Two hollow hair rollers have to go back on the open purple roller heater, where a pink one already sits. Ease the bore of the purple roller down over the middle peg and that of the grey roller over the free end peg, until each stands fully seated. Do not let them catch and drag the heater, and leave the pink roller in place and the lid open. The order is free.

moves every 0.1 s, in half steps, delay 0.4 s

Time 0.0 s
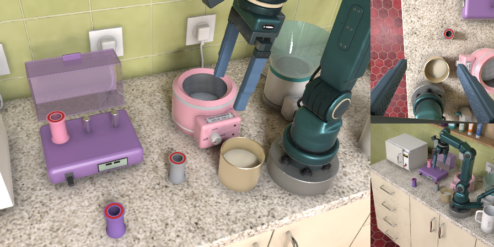C542 R522600380484599495472500596080

hold
R490504496
R473508487500500504494
R446516474497502510500
R419526462495504515492
R399536448495506519500
R386544443494506526495
R382550438491506532500
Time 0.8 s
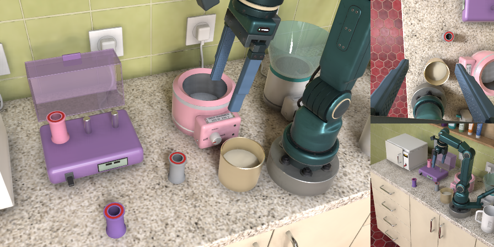C542 R519601378482598495472500596074

R382558438490508534500
R390568441491508536500
R401578443493508535500
R425582453493506531500
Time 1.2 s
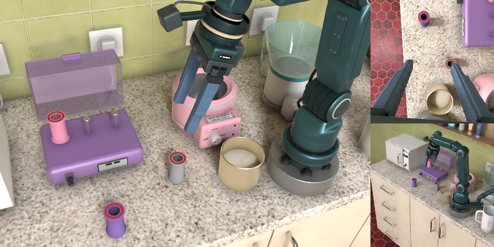C542 R501607370470595493476499597061

R453580463494504526500
R478570477495502519500
R496556484495502515500
R503542492496502510500
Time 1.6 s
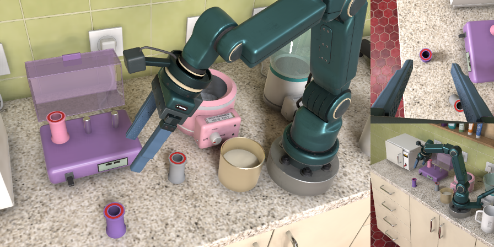C542 R482620360451587492481499598061

R509536496497500508500
R511532500498500505500
R511530500
R511528500499500503500
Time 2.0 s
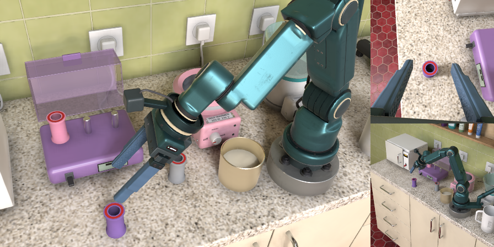C542 R478632356441580491483499599061

R509528501499500503500
R507526501499500503500
R503524501499502503500
R500518500
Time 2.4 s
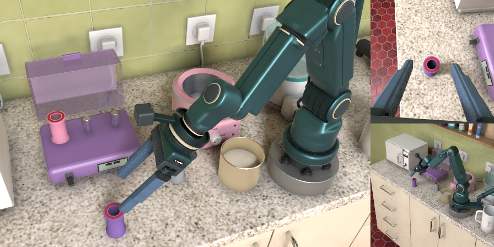C542 R479638355438578490483500599061

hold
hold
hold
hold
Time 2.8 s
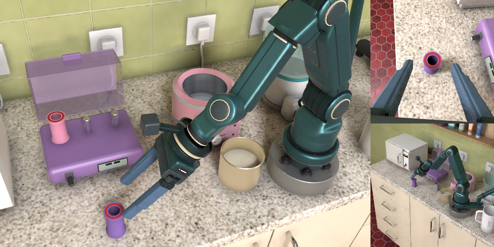C542 R480642356437577490484500599061

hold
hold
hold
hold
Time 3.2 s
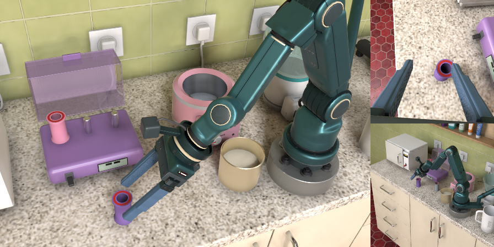C542 R480643356437577490484500599061

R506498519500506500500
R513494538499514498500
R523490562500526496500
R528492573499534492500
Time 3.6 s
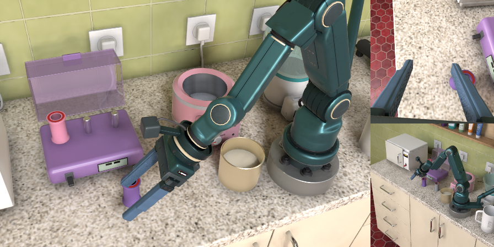C542 R480643356437577490484500599061

R524502570501532491500
R516510554501526493500
R507510532
hold
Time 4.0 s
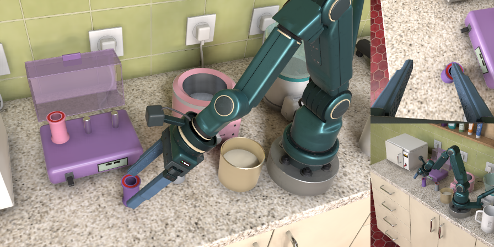C542 R483642363437578496494500600061

R500502504500502500500
hold
hold
hold
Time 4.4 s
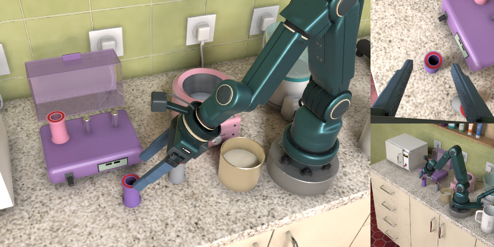C542 R485642372440580505508500600061

R496514500500500500497
R490528502500500500493
R484544502
R479550502
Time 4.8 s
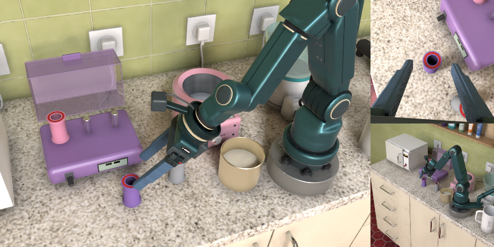C542 R485643372440580505509500600061

R477552503
R477546503500500500496
R479538502
R481530501
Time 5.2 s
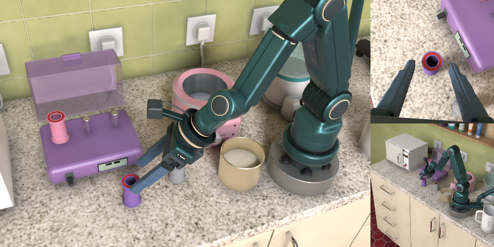C542 R483648372440580505509500600054

R487518501
hold
hold
hold
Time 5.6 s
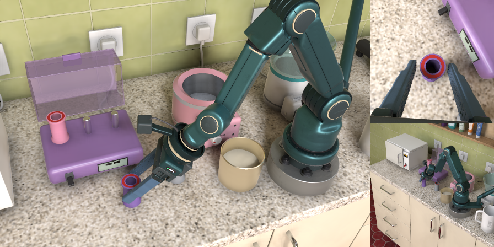C542 R479656373440580505509500600050

R500500500500500500470
hold
hold
hold
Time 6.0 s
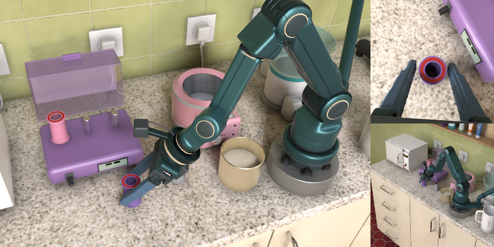C542 R478658373440580505509500600050

R500490500
R500472500
R498454501500502500500
R498444505500504500500
R495442509501508502500
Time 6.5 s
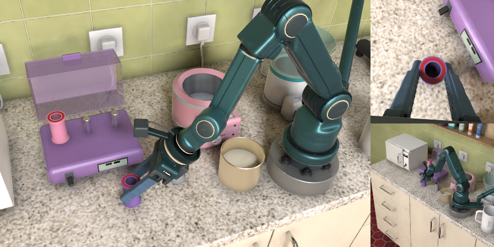C542 R478658373440580505509500600035

R493442514501508502500
R489442522500510500500
R484442530500512500500
R474442547500516500500
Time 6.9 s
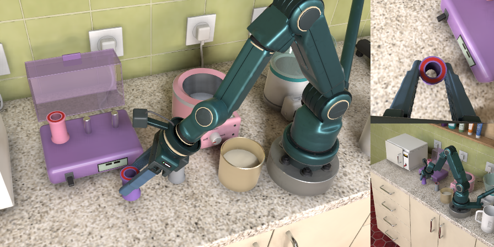C542 R478651373440580506510500599035

R460444571502520499500
R448452590500522500500
R444466601500522500500
R449480592502518499500
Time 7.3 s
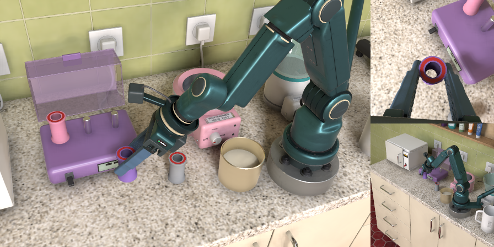C542 R476640376440580509516501599035

R460494572503512501500
R473500546503508501500
R486502523
R495500509
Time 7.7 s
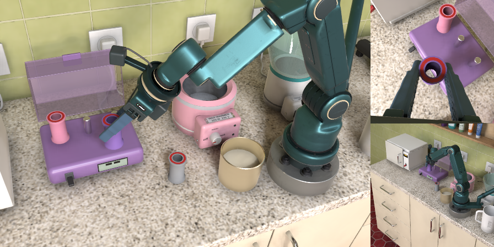C542 R468632390442580516528501596035

hold
hold
hold
R486500512
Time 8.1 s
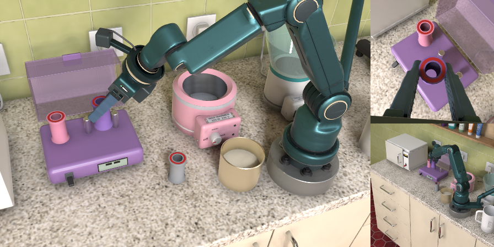C542 R462631400443580520534500594035

R471502525
R458504535
R457504537
R462506533
R471506525
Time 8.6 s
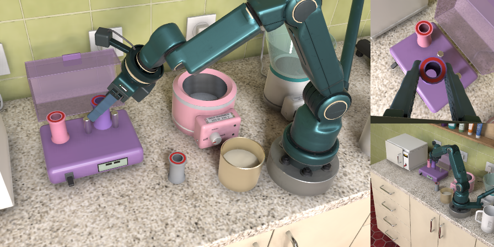C542 R462631401443580520534500594035

R484508513
R492508506
R496516502
R498528501
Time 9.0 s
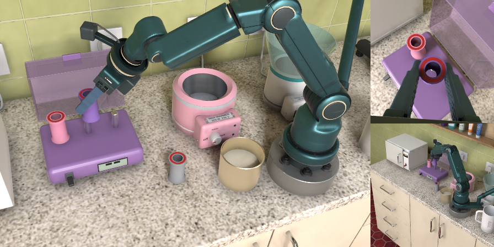C542 R454632407443580520534500594035

R500538500
R500544500
R500544500
R502540499
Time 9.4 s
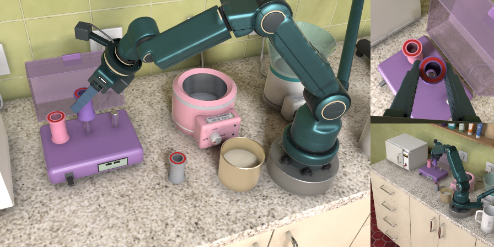C542 R452634409443580520534500594035

R502530499
R502518499
R500508500
hold
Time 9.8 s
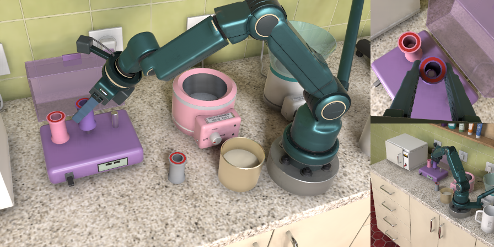C542 R452641409443580520534500594035

hold
R500500500500500500515
hold
hold
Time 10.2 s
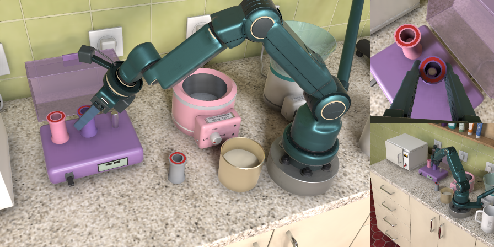C542 R452645409443580520534500594035

hold
hold
hold
R507482497
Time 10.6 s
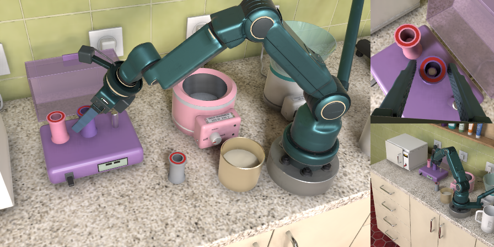C542 R452645409443580520534500594050

R517464495498502501500
R529448490489516500500
R537446489477534501500
R541458490464554502500
R546472490453570502503
R546486492449580502500
R545492493449586502500
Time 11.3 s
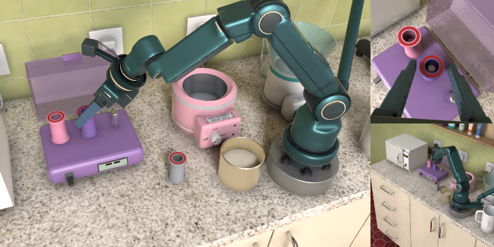C542 R455640408443580520536502593050

R540496492449586502500
R538498493451586501500
R538500493451588501500
R538502493452588500504
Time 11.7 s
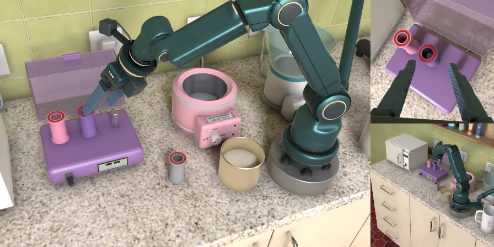C542 R462634406450585520568524569053

R536500492453588502500
R534502493454588499500
R534502493456590499500
R533502491455590497500
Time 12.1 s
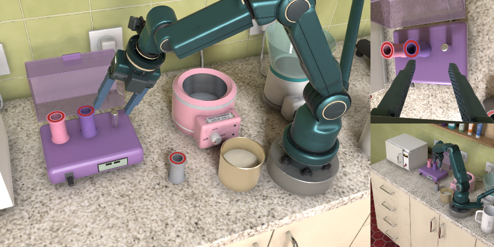C542 R470633405460590517591538514053

R533502491457590496500
R531502492457590496503
R531502492458590493500
R531504492458592493500
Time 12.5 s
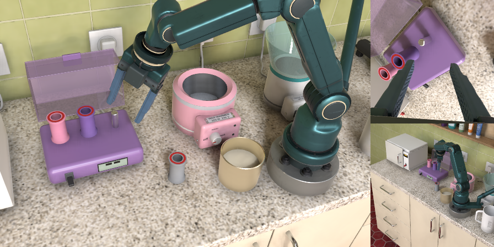C542 R476634404467594511582534454057

R531504492458592491500
R531504492459590491500
R530502490459590489500
R530504490459590489500
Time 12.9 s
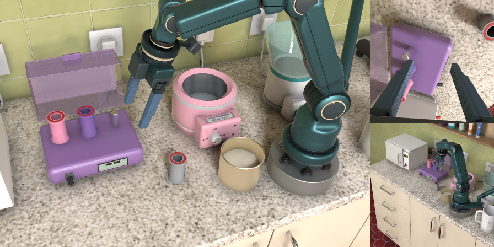C542 R482634402473596502543514411060

R529504490458590487500
R529504490460590486500
R530504490459590484500
R530504490458588483500
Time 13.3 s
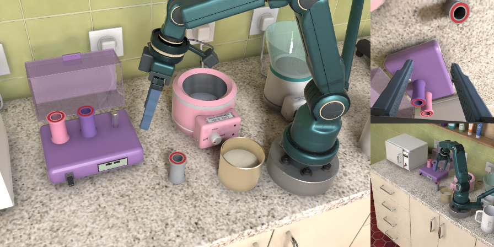C542 R487634401476597491488488401060

R530504490456588481500
R530506488455588480500
R531506487455586480500
R531508487454586478500
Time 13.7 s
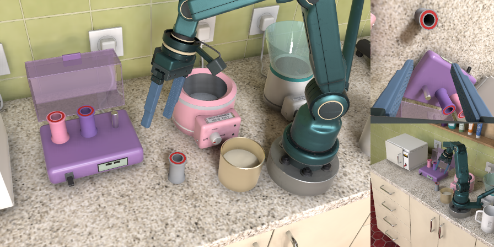C542 R492635399476595480437469429060

R534510488453584476500
R533514486453582476500
R531520485454578478500
R526524485457570479500
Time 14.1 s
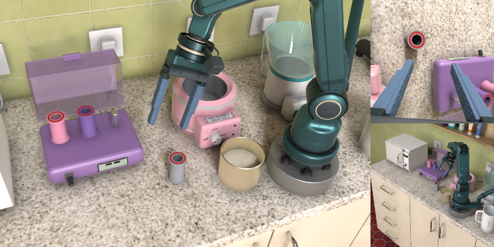C542 R498636397472591468408466482060

R516524487465554482500
R506520489475538486500
R501514493486520493500
hold
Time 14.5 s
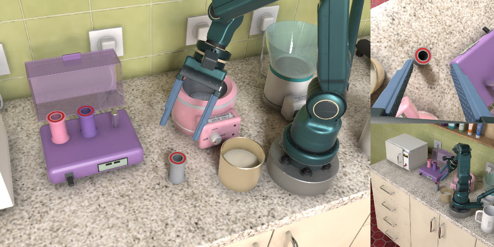C542 R504638394466584459410483539060

R502502499499502498500
hold
hold
hold
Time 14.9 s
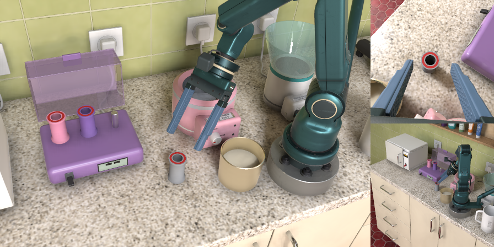C542 R506642392461580454423499564060

R497514497500500500497
R494530492
R490546487
R489552483500500500495
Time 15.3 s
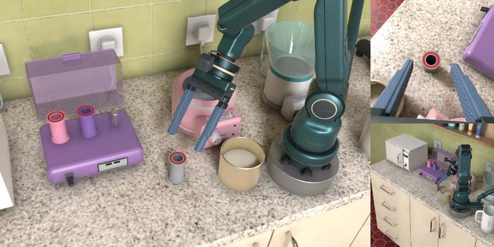C542 R506642392461580454424500565060

R486552482
R486546482
R487538484
R488528487
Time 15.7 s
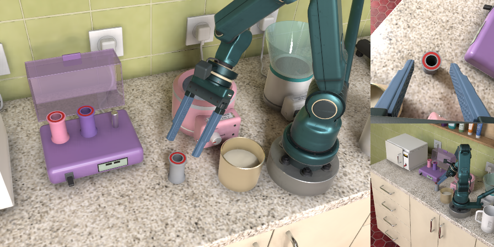C542 R505647391461580454424500565057

R492518490
hold
hold
hold
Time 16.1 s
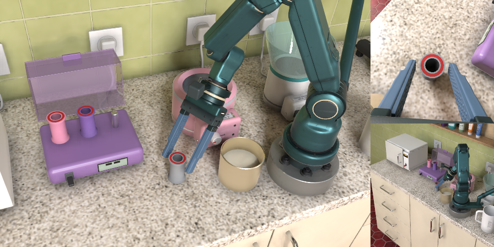C542 R503655388461580454424500565052

R500498500500500500468
hold
R500500500
hold
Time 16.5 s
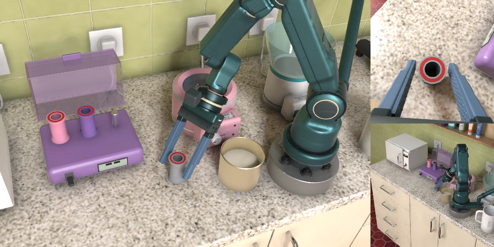C542 R502658386461580454424500565052

R500498500
R501480502500502500500
R499456503500506500500
R492430507500520500500
R483414518500532500500
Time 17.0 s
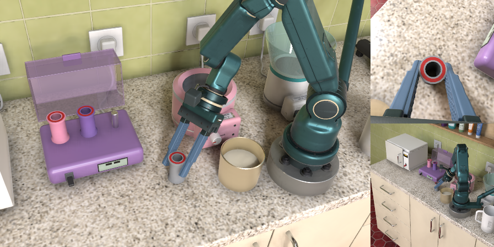C542 R502658386461580454424500565035

R472412533500546500500
R461418548498554501500
R447430565498562501500
R435444579498566501500
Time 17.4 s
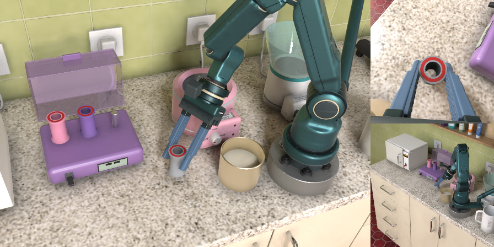C542 R501651387459580456427500568035

R427460590501566502500
R428474592501560502500
R439488579501546502500
R454498558500530500500
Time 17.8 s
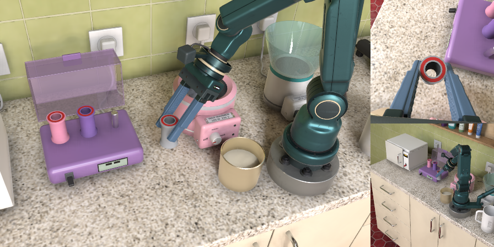C542 R495636395448580470451500587035

R474504532500516500500
R489504515
hold
hold
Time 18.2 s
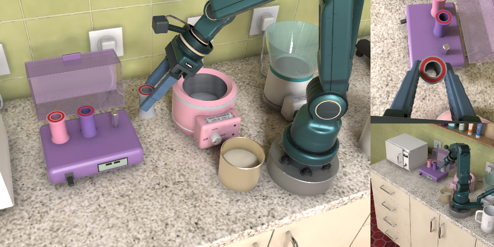C542 R482631410441580491485500599035

hold
R481500497
R464502495
R446504494
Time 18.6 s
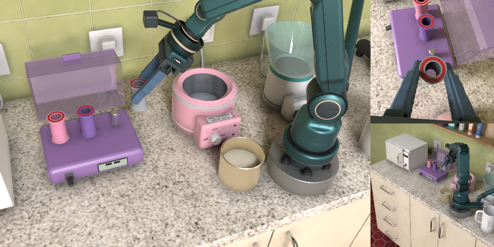C542 R479631415440580495492500600035

R442504496
R449506497
R462506498
R478508498
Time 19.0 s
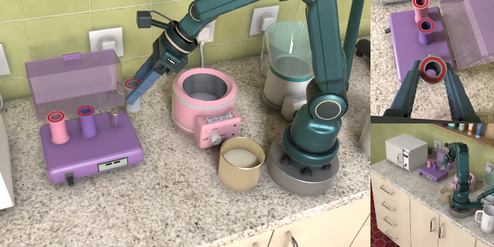C542 R475631414441580495492500600035

R489508500
R497518499
R500528500
R500538500
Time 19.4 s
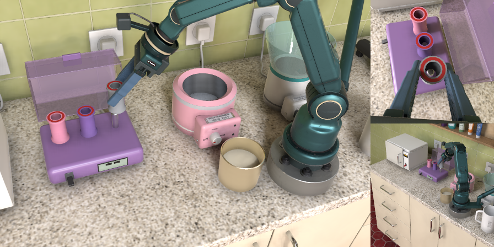C542 R467633413441580495492500600035

R500544500
R500544500
R501538502
R501528502
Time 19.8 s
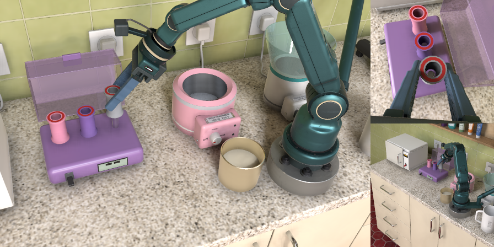C542 R466636413440580495492500600035

R500518500
hold
hold
hold
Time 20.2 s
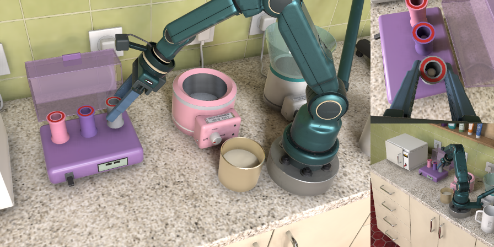C542 R466644413440580495492500600035

R500500500500500500515
hold
hold
hold
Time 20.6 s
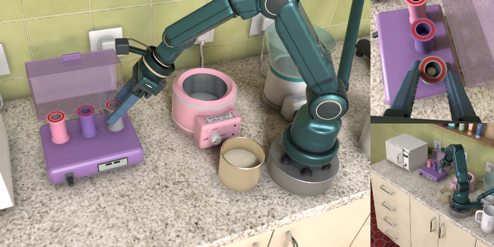C542 R466645413440580495492500600035

R502498499
R509484501
R516464502500500500506
R525436503
R529414503500500500503
R529402503
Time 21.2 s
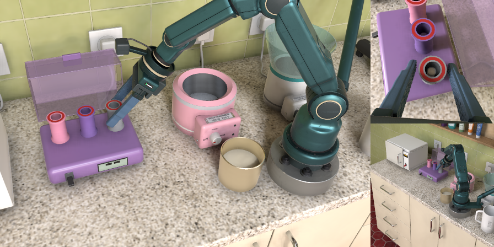C542 R466645413440580495492500600050

R527402502
R520420501
R513440501
R507468501
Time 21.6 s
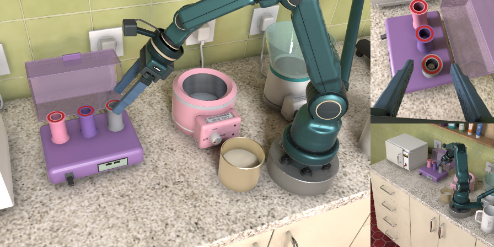C542 R471633414440580495492500600059

R503486501
hold
hold
hold
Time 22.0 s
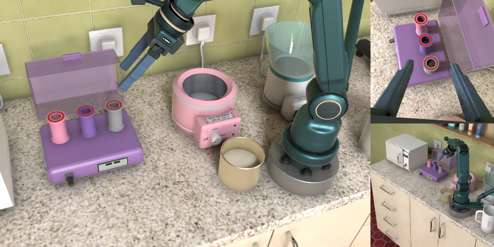C542 R474619414440580495492500600059

hold
hold
hold
hold
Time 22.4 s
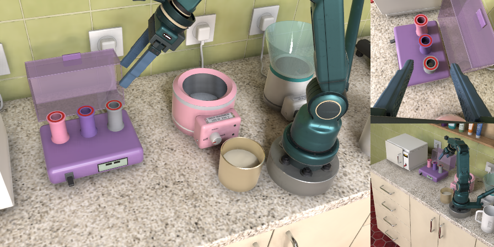C542 R474618414440580495492500600059

hold
hold
hold
hold
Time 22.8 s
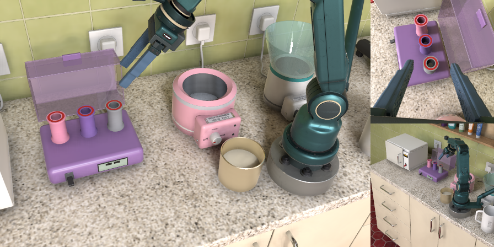C542 R474618414440580495492500600059

hold
